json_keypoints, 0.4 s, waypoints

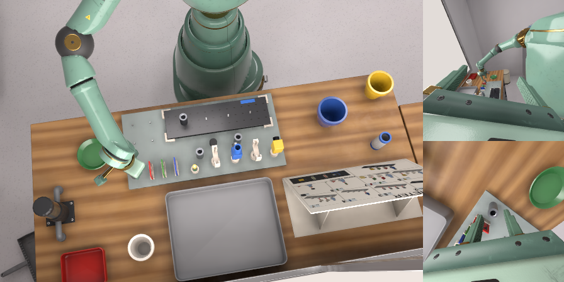R 409 -574 88, 0 0 -100, -89 -45 0, 44. L 381 103 523, -26 -96 -7, -87 26 -42, 110. Base. Camera 794 -536 1367, -25 17 -96, 54 84 1
{"right": {"points": [409.1, -573.5, 207.7, 437.7, -559.5, 87.6, 380.1, -588.6, 87.8]}, "left": {"points": [411.6, 218.7, 530.9, 324.0, 120.1, 495.6, 437.1, 86.0, 549.9]}, "base": [0.0, 0.0, 0.000]}

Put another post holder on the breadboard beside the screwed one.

{"right": {"points": [410.0, -572.7, 165.4, 438.5, -558.6, 45.3, 380.9, -587.6, 45.6]}, "left": {"points": [411.5, 218.5, 530.9, 323.9, 120.0, 495.6, 437.0, 85.8, 549.8]}, "base": [0.2, 0.0, 0.000]}
